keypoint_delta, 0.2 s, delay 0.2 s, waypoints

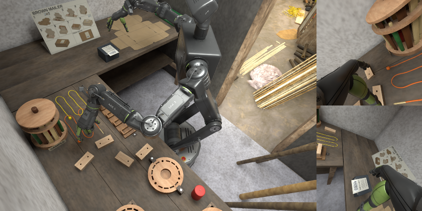R -195 733 1213, 0 100 0, -100 0 -3, 96, tips 15 -12 123, 21 106 124, 4 106 125, -13 107 122, -28 104 102. L -262 884 532, 12 99 -3, 59 -4 81, 96, tips 15 12 123, 23 -105 124, 6 -106 126, -10 -40 66, -22 -39 60. Base. Camera 1001, 7 77 63, 100 -9 0

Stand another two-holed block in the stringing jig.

R500500500500500499500500499 L457521455545487454558478456t500500501i500500500m500500500r500500499l500500500 B500500500
